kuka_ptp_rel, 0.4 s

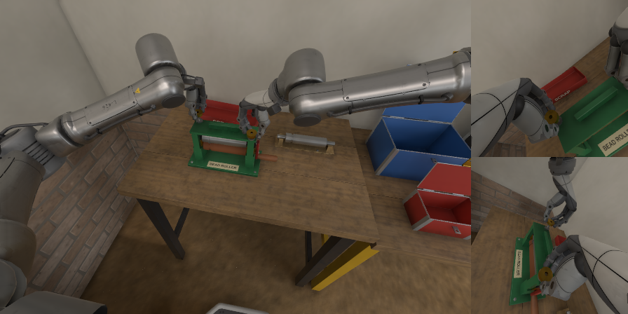R joints 95 46 -94 115 66 -40 48, 605 42 169, 0 0 -100, 56 83 0, 26, tips 15 27 134, 26 71 136, 7 68 136, -12 47 60. L joints 50 53 -39 120 47 -90 56, 656 221 182, 0 0 -100, -100 10 0, 24, tips 15 -29 134, 25 -69 135, 6 -69 135, -11 -64 132. Torso joints 675. Base. Head 9 47. Camera 134 14 572, 66 11 -74, 16 -99 0

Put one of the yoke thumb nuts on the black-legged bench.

R: PTP_REL {A1 -1.33, A2 -0.72, A3 1.01, A4 1.14, A5 -6.19, A6 -5.45, A7 11.25}
R: GRIP(44.0)
R: SET_thumb({thumb_x -1.3, thumb_y -7.7, thumb_z -0.1})
R: SET_index({index_x 0.2, index_y 9.0, index_z -0.6})
R: SET_middle({middle_x -0.1, middle_y 14.3, middle_z -0.6})
R: SET_ring({ring_x 0.0, ring_y -1.9, ring_z 5.7})
L: PTP_REL {A1 -0.66, A2 2.47, A3 2.22, A4 -1.82, A5 8.95, A6 8.48, A7 -16.04}
L: GRIP(9.2)
